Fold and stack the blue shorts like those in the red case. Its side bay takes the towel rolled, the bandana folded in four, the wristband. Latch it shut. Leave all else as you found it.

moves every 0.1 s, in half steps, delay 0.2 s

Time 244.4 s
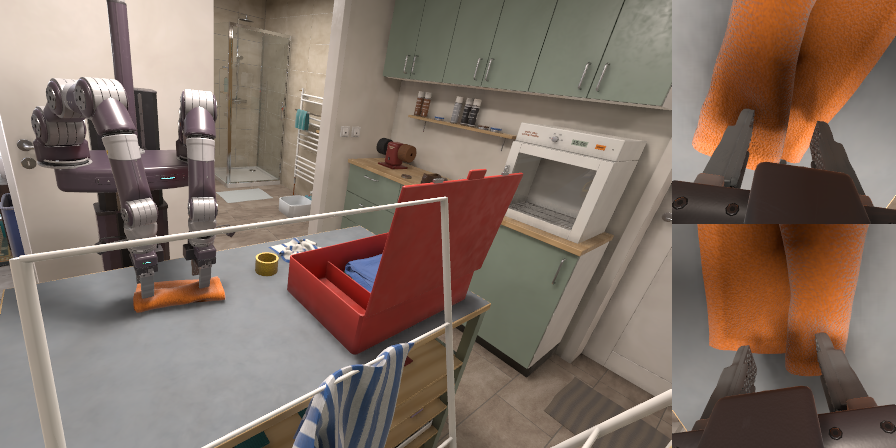C521 R389642448493599509561511422056e366523462 L420642465493600507439490578053e410524493

R516500478511500508500 L512502485508500507503
R516502478511500508500 L512502485507500505500
R513502482508500507500 L510502488506500504500
R508504489504500504500 L505504493504500503500
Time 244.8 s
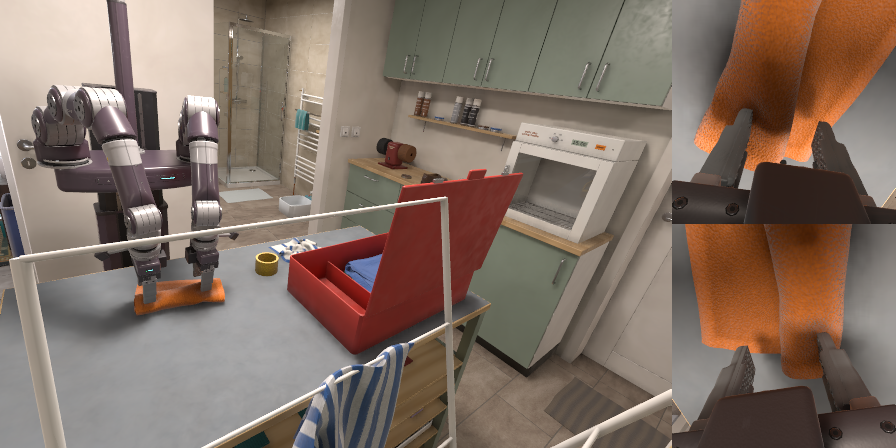C521 R392642444487598516560521423059e367529459 L422642462489599513439483578056e412528492

R504506496503500501503 L501506497
R500512500 L500510500
R498518501500500500500 L498516501
R499522503 L499518503
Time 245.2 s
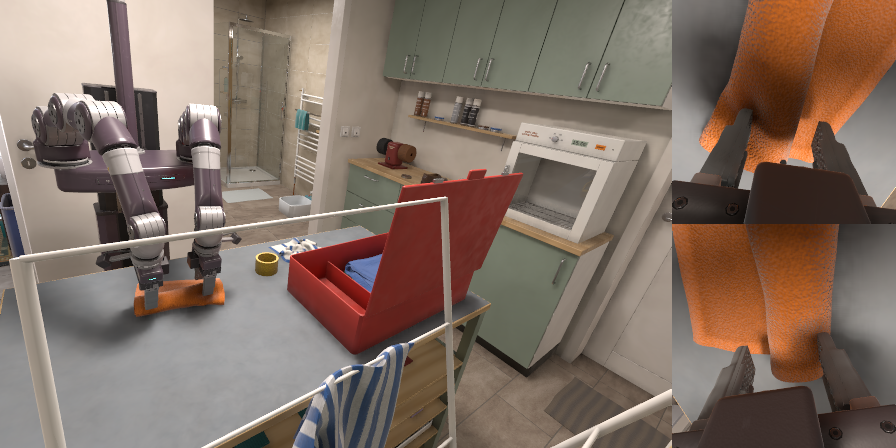C521 R394643441483596521559527424059e368535456 L424643460487598516440479577056e413533491

R499520503 L497516504500500500494
R497514504504500503500 L497510504501500502500
R496508504507500505496 L495506507504500503495
R496508504508500507500 L493504508506500504500
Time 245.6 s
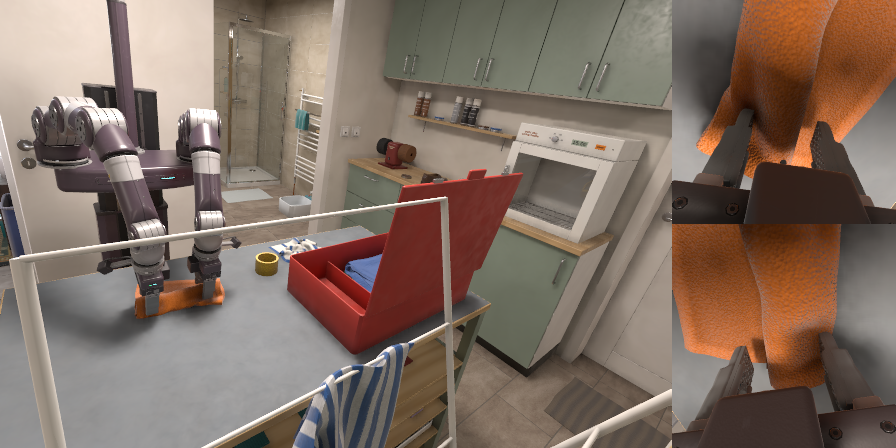C521 R394647440483596521559527424062e368539456 L424646460487598515440480577050e413535491

R495508507508500507496e507520492 L493502508506500504494e497510499
R493508508 L494502510504500504500
R489508510504500503495 L494502510504500504495
L492504511506500504500
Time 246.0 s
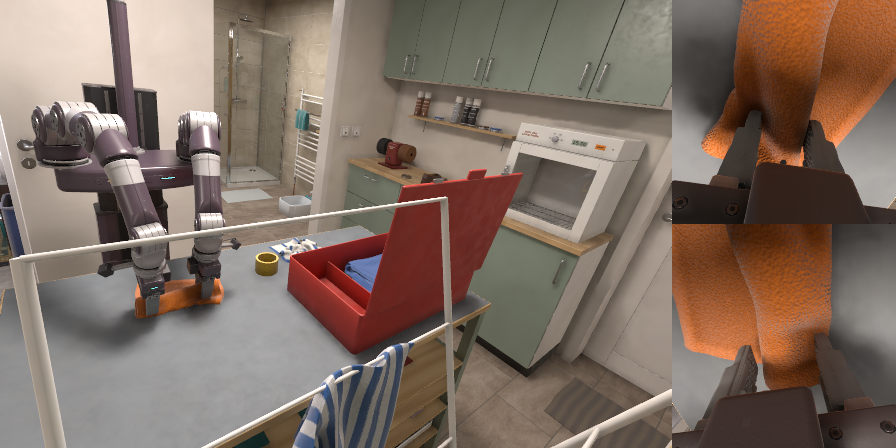C521 R395647440480595525559532425054e369542455 L423647461485597518440477577040e413537490

R488506513502500504494 L492502511507500505496
R487508513503500505500
R487506513504500504493 L494502510504500504495
L494504510507502505500
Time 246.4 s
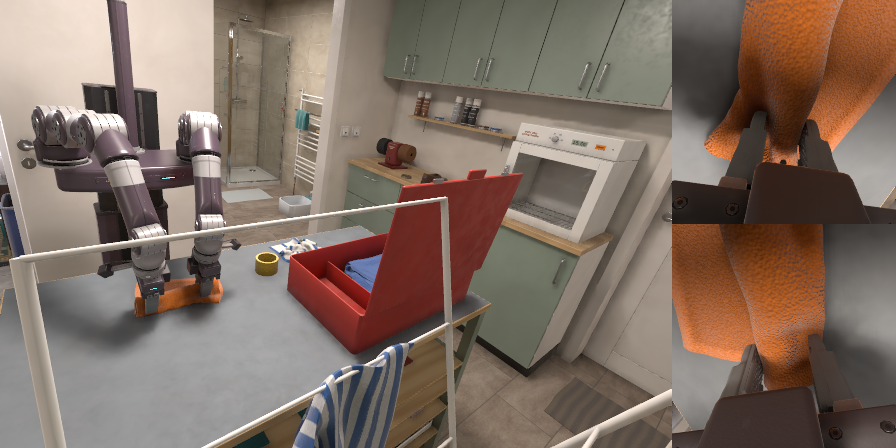C521 R395647441480595525559532426044e369541455 L422647461483596521441473576032e414538490

R488504511504500503493 L494502510507500505497
R488506511 L494502510506500504500
R489504510501500502500 L494502510504500504500
L495504507
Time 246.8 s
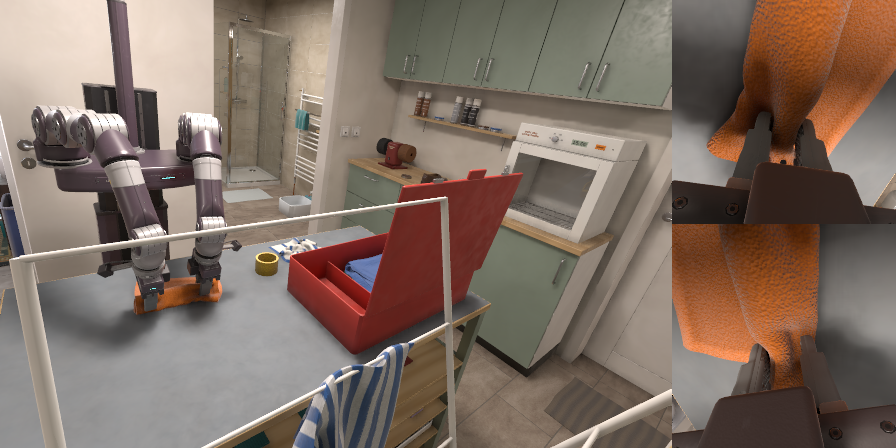C521 R393648442479594527558534426031e369541455 L422647462480595524442469575025e414540490

R491504509
hold
hold
hold
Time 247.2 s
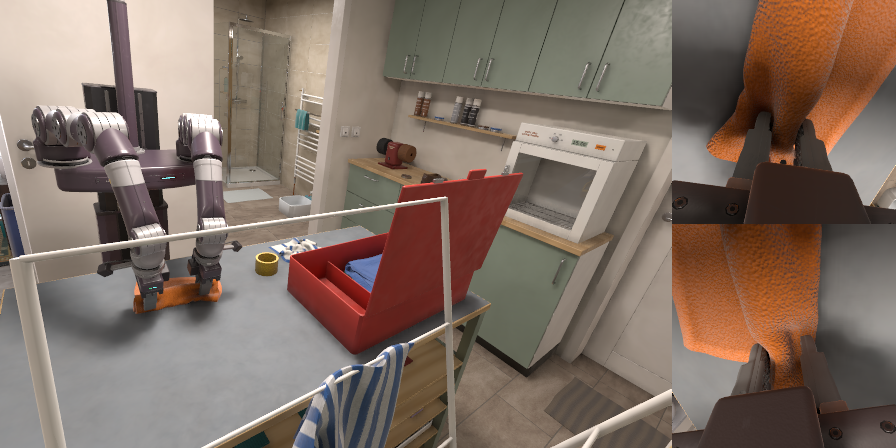C521 R393648442479594526558534426031e369540455 L422647463479594525442467575025e414541490

R494504505
hold
R494504505501500502490 L496502506503500501496
R493504508498500501500
R489502510496500497500 L494504510504500503500
R489500510
L494504510
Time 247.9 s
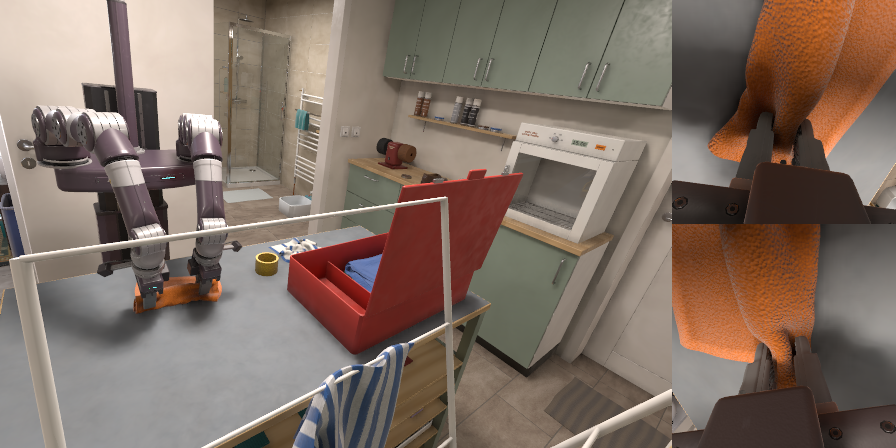C521 R393648443479594526558533426022e369540455 L422647463479594526442467575022e414541490

hold
hold
hold
hold
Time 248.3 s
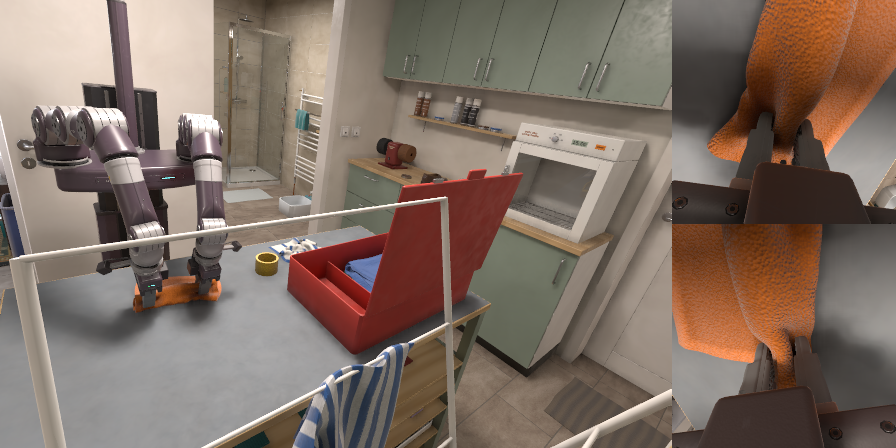C521 R392648443481595525558532425022e369538455 L421647463478594526443466574022e414541490

R496502504498500501497 L498502505500500500497
R497502504497500499500
R497500504497500499497 L497502504
R496500504497500499500 L497502504499500498497
R496500504497500499497
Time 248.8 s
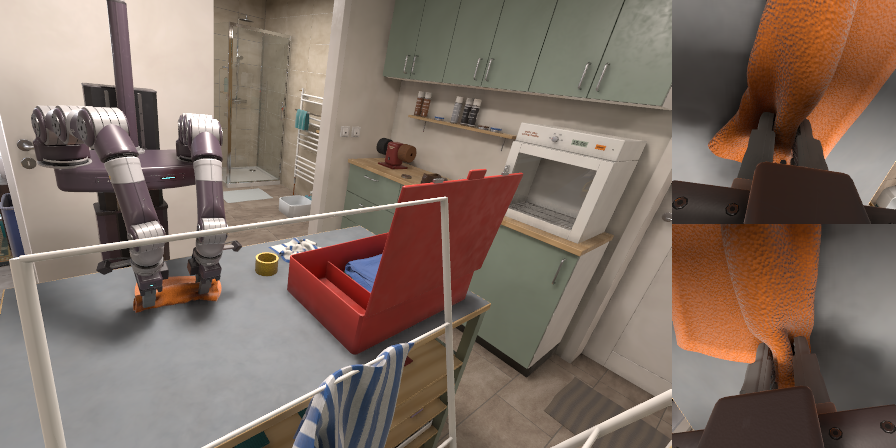C521 R392648443481595524559530425018e369538455 L421647463478594526443466575020e414541490

R496500504499500498500 L496500506499500498497
R497500504499500498500 L498502505499500498500
R497500504496500497500 L498500505498500496500
R496492504494500496497 L496492506496500496500
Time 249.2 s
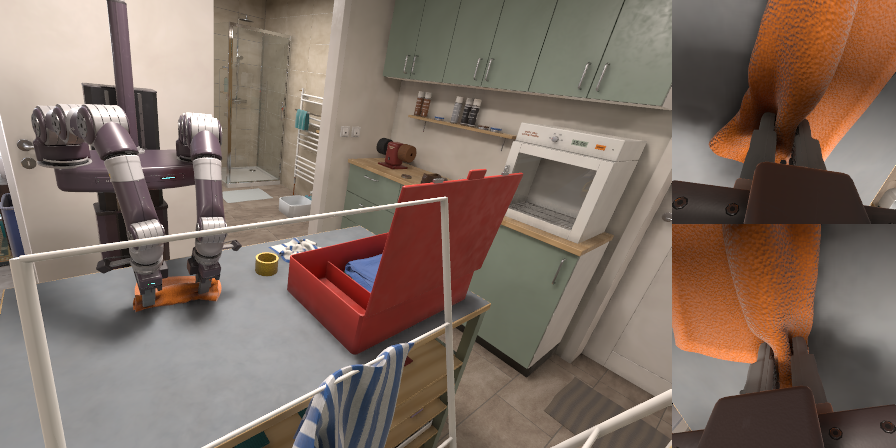C521 R392648443482596522559528424017e369536456 L421647463480595525442468575018e414540490

R495482507494500496500 L496484509493500495500
R493476508493500495500 L494476510493500495500
R495470507491500491497 L493470508492500493500
R496466504489500492500 L495466507491500491500
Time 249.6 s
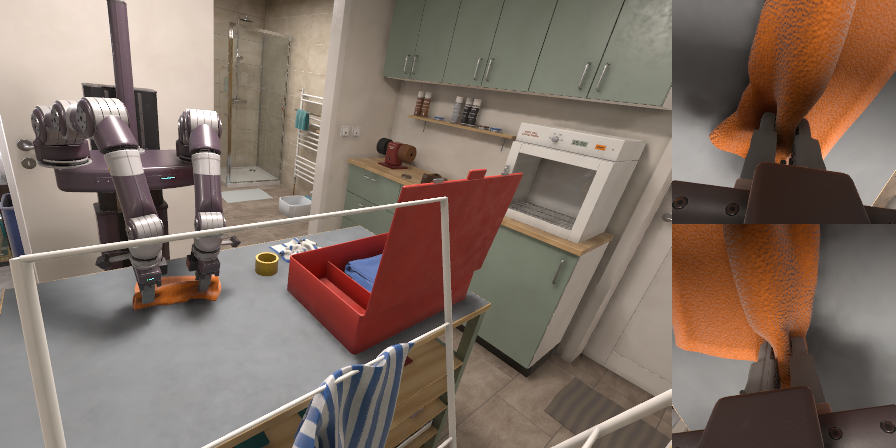C521 R392645444485597518560524423015e369533457 L421645464483596521441473576017e413536491

R496462504489500492500 L495464507489500492500
R496460504489500492500 L496460504488500490500
R497458504488500490500 L497458504488500490500
R497458504487500491500 L499456503488500490500
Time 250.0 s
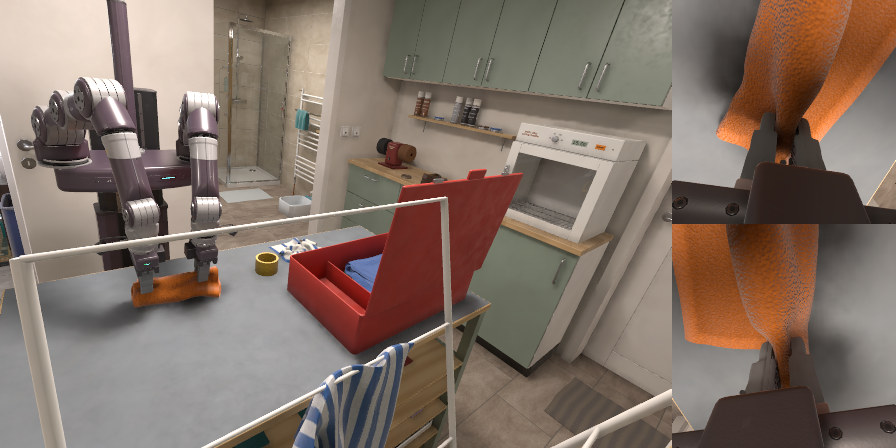C521 R391638445491599511561514422014e367523459 L420638465488598513440482578017e411525493

R497456504487500491500 L501456502488500490497
R499456503488500490500 L499456503488500490500
R499456503488500490500 L498456501489500492500
R497458504489500492500 L498458501489500492500
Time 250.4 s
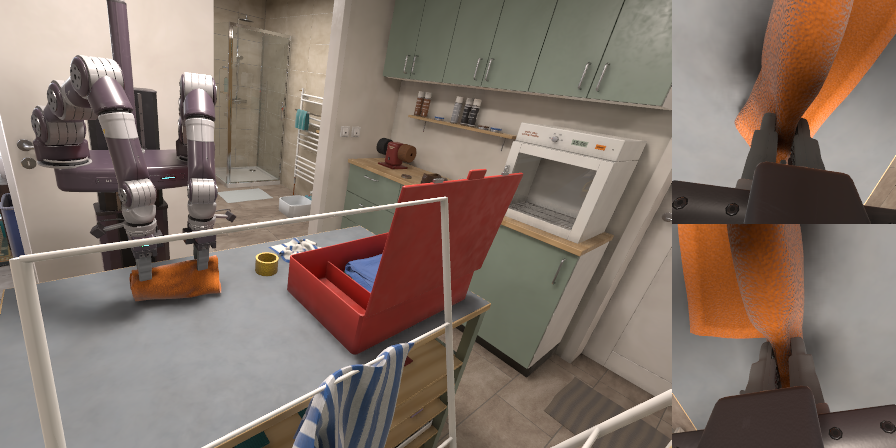C521 R390629445498600501561502421014e364512464 L420629465496600504439494579016e408514497

R496460502490500494500 L501460502491498491500
R498462501492500493500 L501462502492500493500
R501466502492500493500 L500466500493500495500
R501470502493500495500 L500470500493500495500
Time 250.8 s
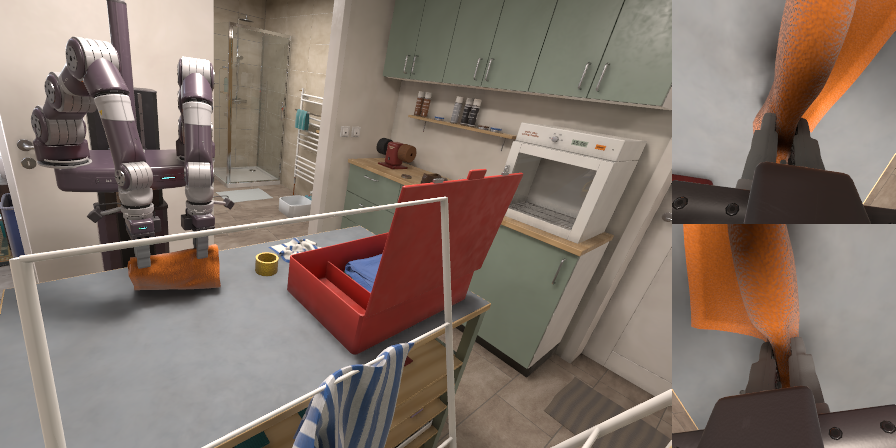C521 R390621446504600494561492421014e360503468 L420620465502600496438504579016e405505502

R500474500494500496500 L498474501495500494500
R498484501496500497500 L498482501
hold
hold
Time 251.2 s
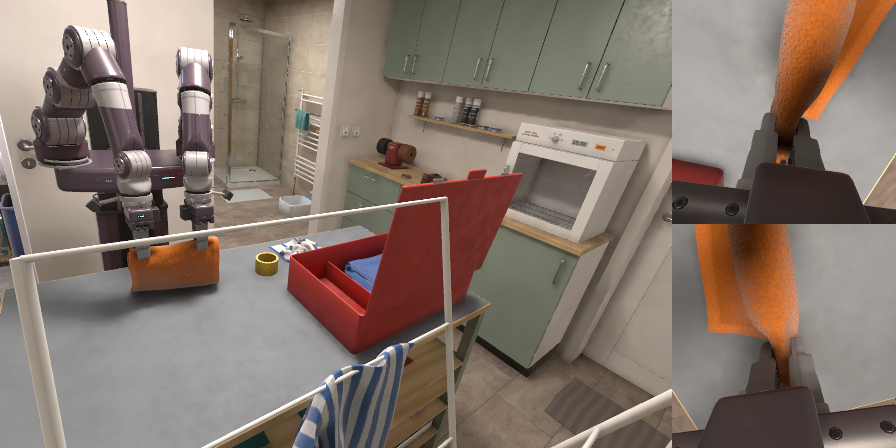C521 R391615446508599489561486422014e357498471 L420614465506599492439510579016e403499505

hold
hold
hold
hold
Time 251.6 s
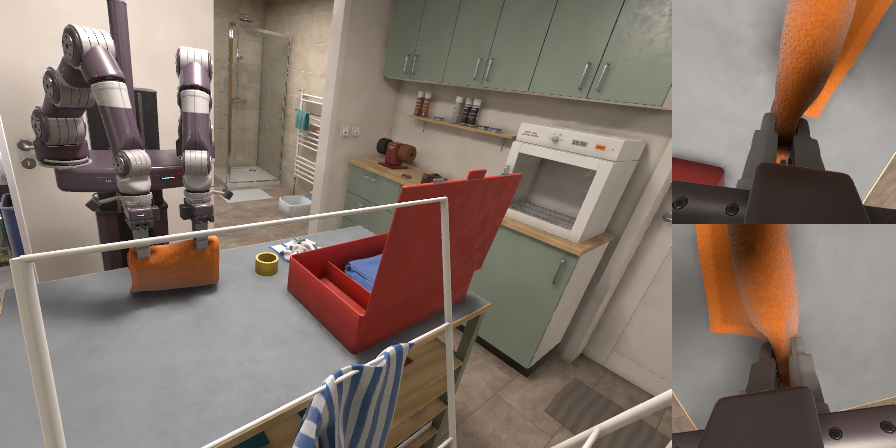C521 R391615446508599489561486422014e356497471 L420614465506599492439510579016e403499506

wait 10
R504502494 L506502495
R511504486497500499500 L512508487497500499500
R515508481 L515512481
R517510480 L516512478
R518514478499500498500 L516514478
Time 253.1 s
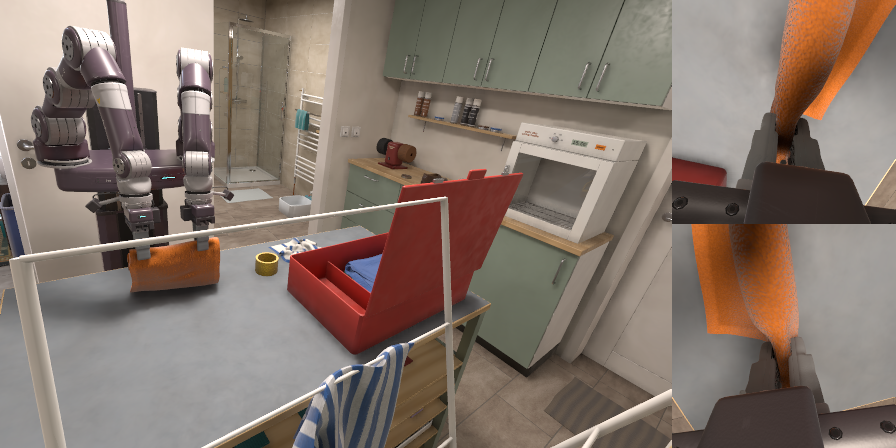C521 R392615444509599488561485422014e357498470 L421615464506599491439511579016e404500505

R520516477 L517518480499500498500
R518518478 L518520478
R518520478497500499500 L518522478497500499500
R518524478 L516524478
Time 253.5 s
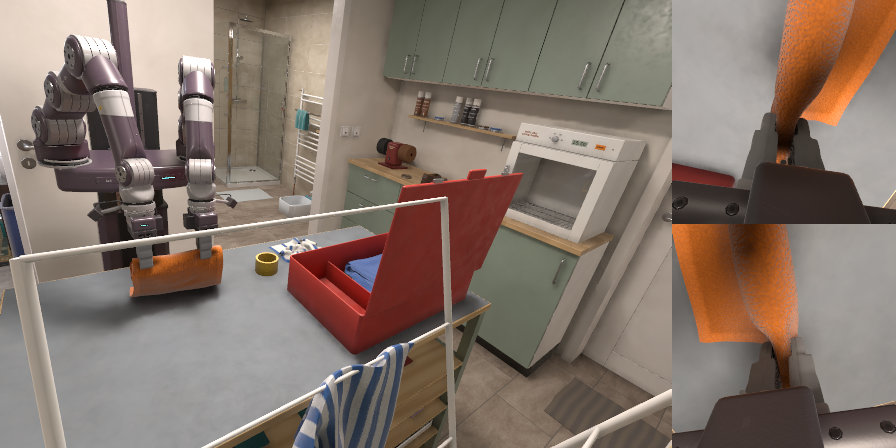C521 R396619439509599488561485422014e359503467 L425619459506599491439511578016e406505502

R516528478 L515528481
R514530479 L514532484
R513532482 L514534484
R512536485499500498500 L512536485
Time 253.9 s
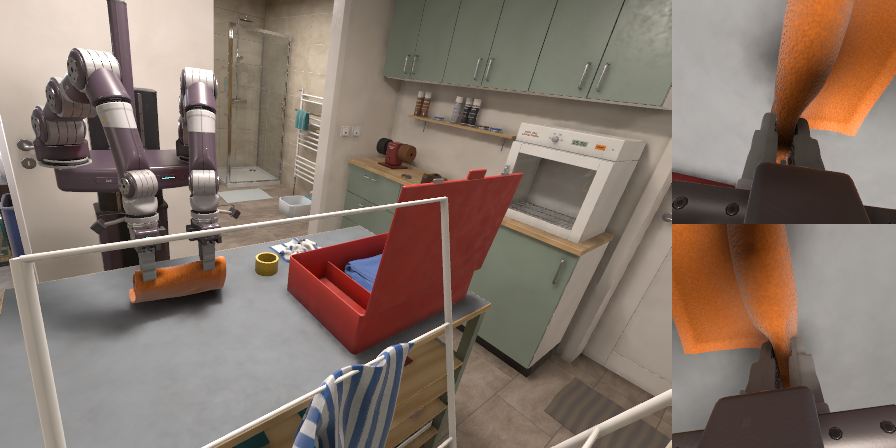C521 R400624434509599487561484422014e362510464 L429624454506599490439511578016e408512498

R511538486 L511538486
R510536488 L509538487
R508534489 L506536490
R506534490 L505534493
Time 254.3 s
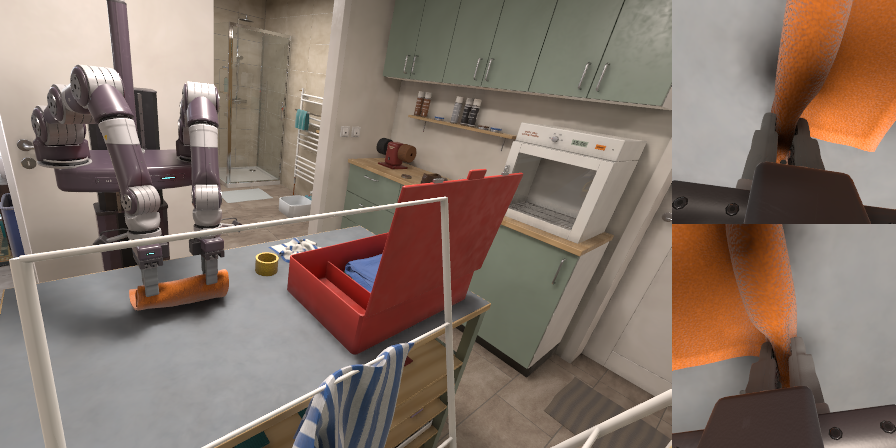C521 R403632430509599487561484422014e365518461 L432633450506599490439511578016e411520495

R505532493 L505532493
R506530495 L504530496
R504528496 L503528496
R503524496 L501524497
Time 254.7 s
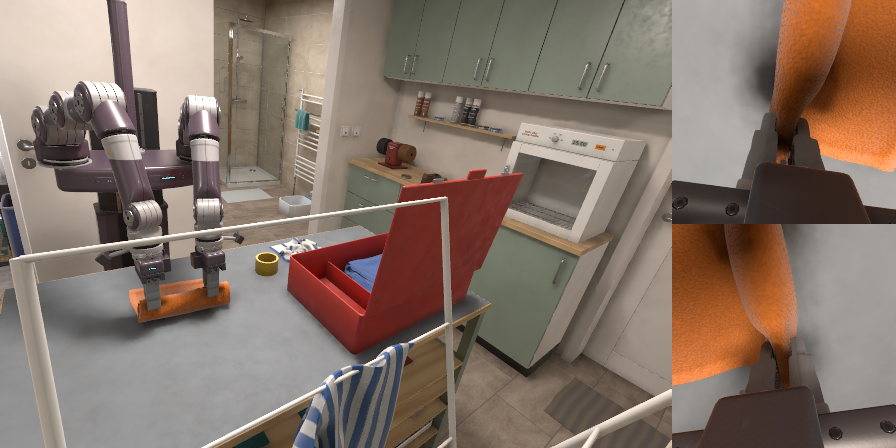C521 R404640427509599487561484422014e367525458 L433641448506599490439512578016e412528492

R501520497 L499520498
L498512501
R498502501
hold
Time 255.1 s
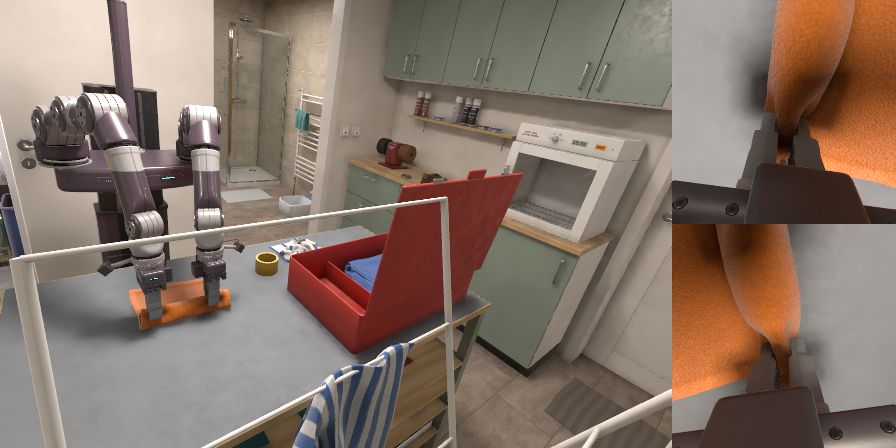C521 R405646426509599487561484422014e369531457 L434646447506599490439512578016e413534491

hold
R500498500500500500521 L499500503500500500519
R500496500501500502537 L499498503500500500535
L498496501503500501500
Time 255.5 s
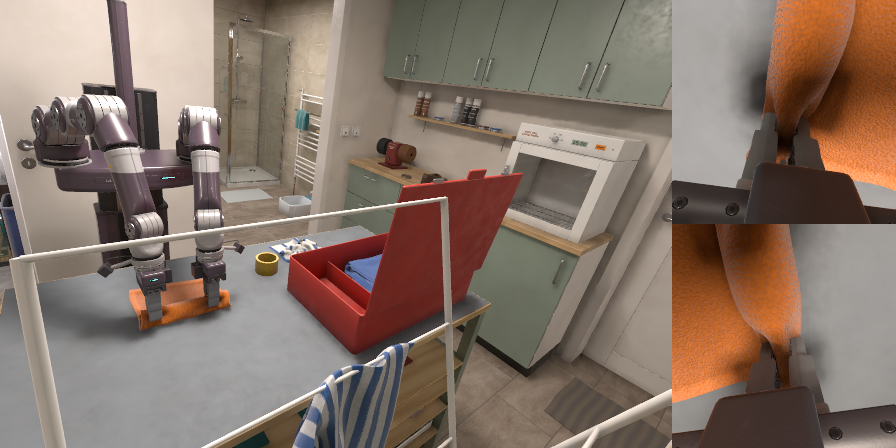C521 R405646426510599487561484422014e369531457 L434647447507599490439512578016e413534491

R499494503500500500515 L498494501503500501515
R497494504502500499500 L498494501
R497492504 L499492503
R496482502501500502500 L499482503501500502500
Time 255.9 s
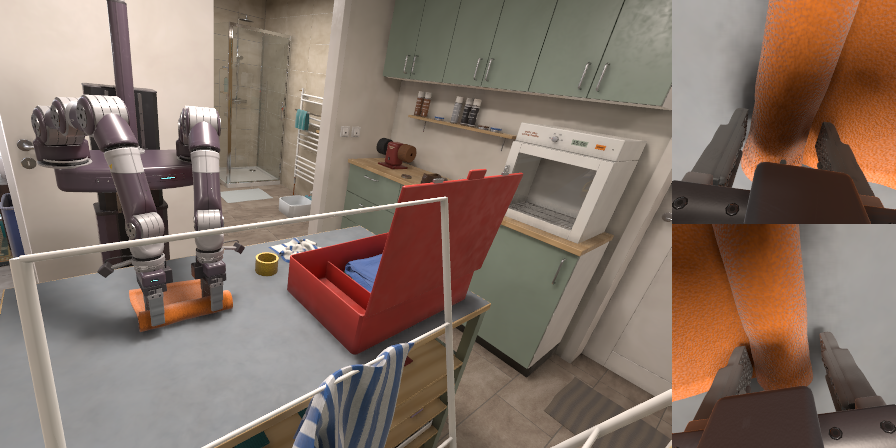C521 R405646426509599488561485422066e369531457 L434647447506599491439511578066e413534491

R497470504502500504500 L499470503
R496464506 L497462504503500501500
R495462507503500501500 L495462507504500503500
R491466509504500503500 L493464508504500503500
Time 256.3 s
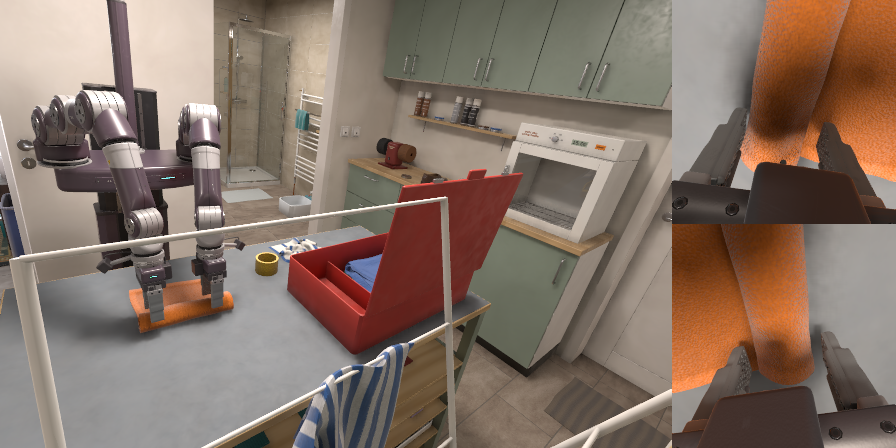C521 R405643426508599489561486422066e368529458 L434643447505599492439510578066e413531492

R490472512504500503496 L490472512504500503496
R484480522504500504500 L483478520504500504500
R477486530504500504495 L477482530504500504495
R470488538504500503500 L469488540504500504500
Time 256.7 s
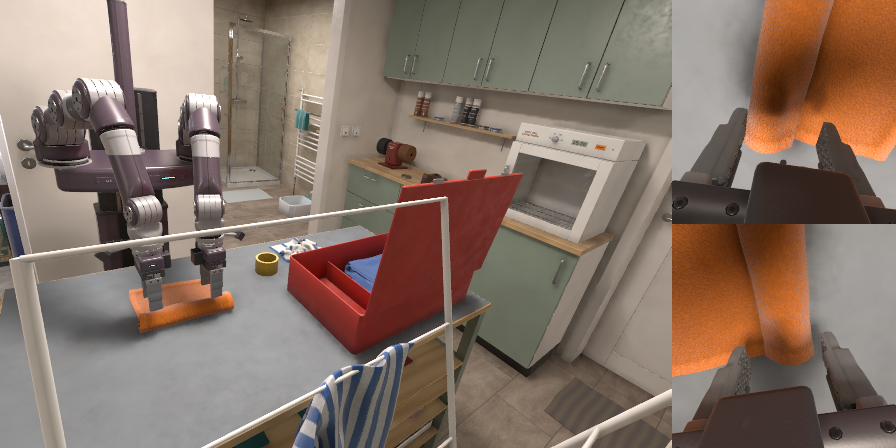C521 R404636428507599491561489422062e366523459 L433636449504600494439507579062e412526493

R464492545504500503496 L464490545504500503496
R464496545504500503500 L464494545504500503500
R467502541504500503497 L467498541504500503497
R471506537504500503500 L471504537
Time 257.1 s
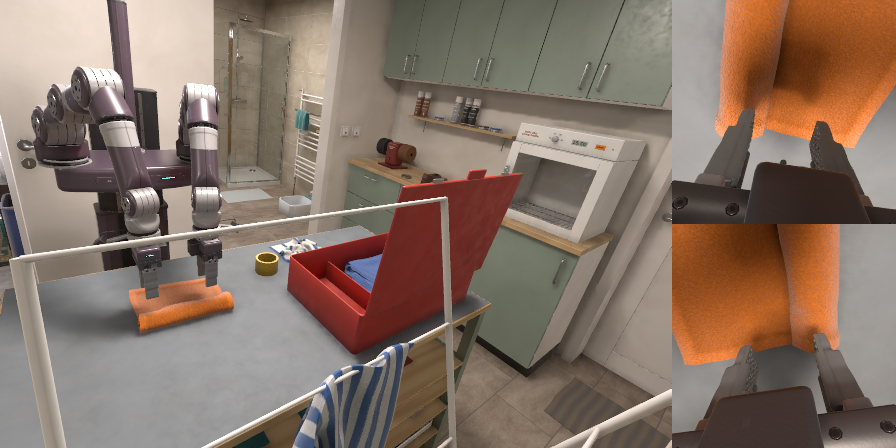C521 R398633436504600494561492421053e365517461 L427634456501600497439503579053e410519495

R472510534504500503497 L474508533503500501497
R475512530 L475512530
R476514528 L476512528
R479514524 L478512527501500502500
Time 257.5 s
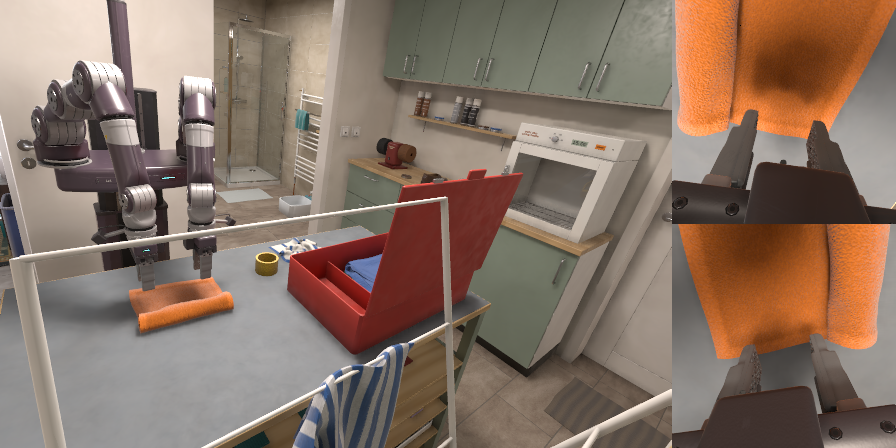C521 R392635444503600496562495421047e365514463 L421635464500600499438501579047e408516496

R484512522 L482512522
R489508514
R496502504500500500497 L496502504500500500497
L499498503500500500497
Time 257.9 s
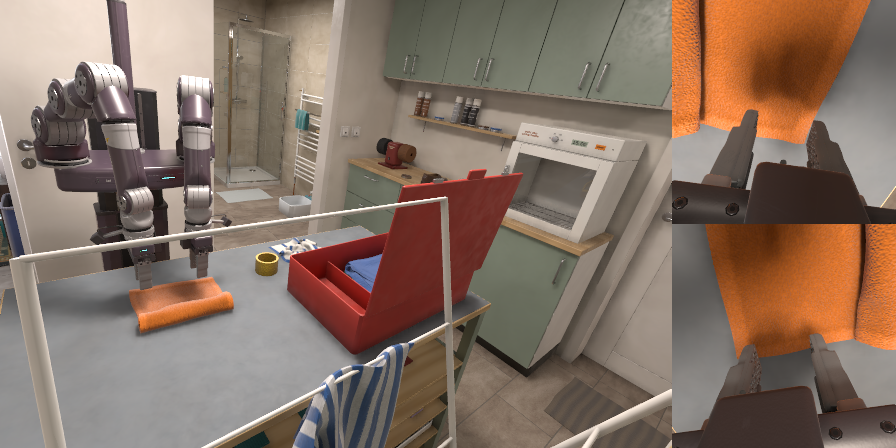C521 R388638449502600497561496421047e366515465 L417637469499600499439500579047e407516496

R500498500 L499498503
hold
hold
hold
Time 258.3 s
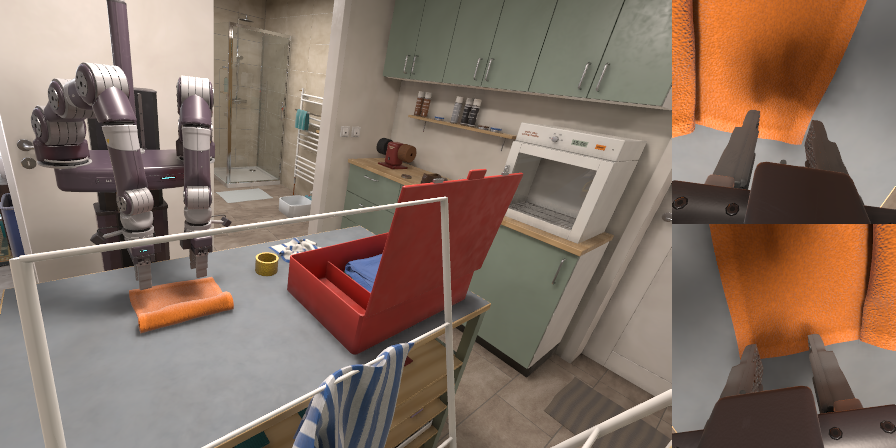C521 R387638449502600497561496421044e366515465 L416638470499600499439500579044e407516496

R494500510501498502500 L494502505
R487502518503498501497 L489506510501500497496
R482506522503500501500 L487510513
R480508523504500503497 L487512513
R482510522504500503500 L488514515
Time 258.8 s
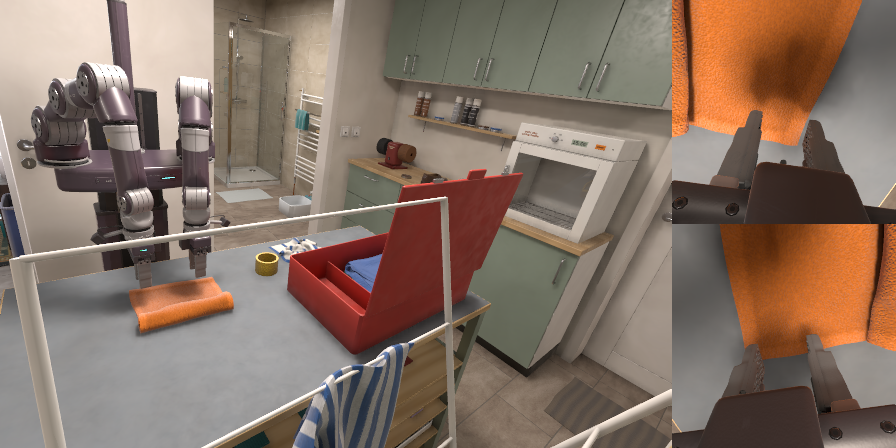C521 R386639451502600498562497422041e366515465 L415639471500600500439500579040e406517495

R482514522 L489516514500500500496
R483516520 L491518513
R488518515500500500497 L492520511
R492520511 L493520508
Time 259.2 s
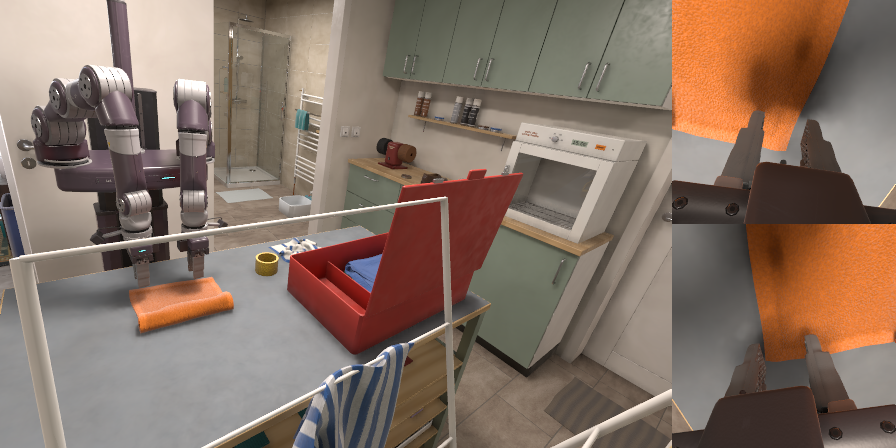C521 R382642456500600500562500422038e367516466 L413643474500600500439500579036e405518494

R495522507 L496520504
R496522504499500498500 L496520504497500499500
R497522504496500497500 L497518504496500497500
R497520504496500497500 L499516503496500497500
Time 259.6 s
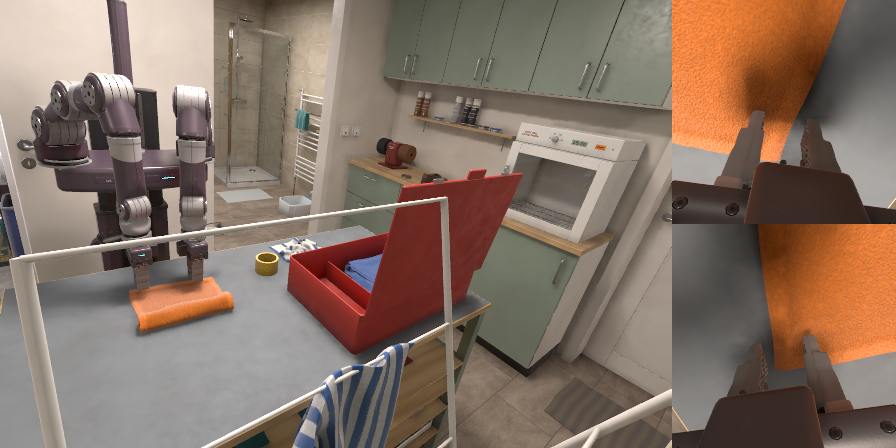C521 R381647458500600500562500421035e368520465 L412647475500600500439500579036e405522493

R497518504496500497494 L498514501496498497493
R499510503 L500508500
R500502500496500500493 L502502499499500498490
R502502499 L500502500499500498500
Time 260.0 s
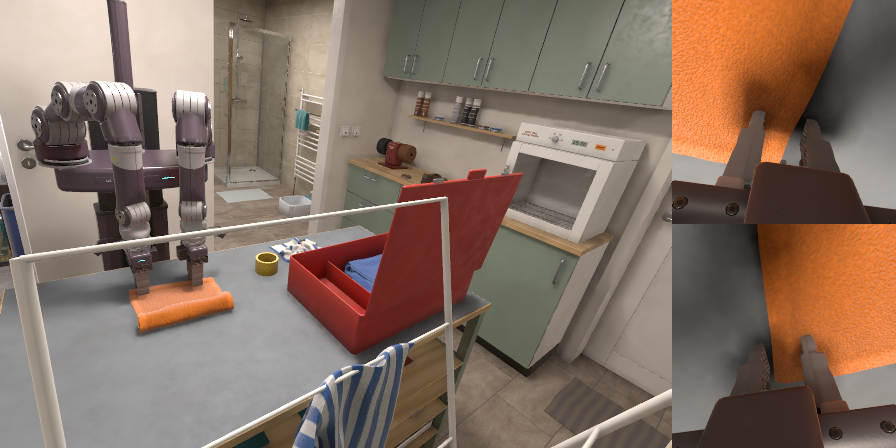C521 R381651458503600498562497422030e369524465 L412650475502600497438504578029e405525492

R501502497496500500496 L500502500499500498496
R501500497e489506510 L502502499
R501500497497500499497e496504504 L502502499499500498497e504504498
R501502497497500499500e496504502 L504502498e503504496
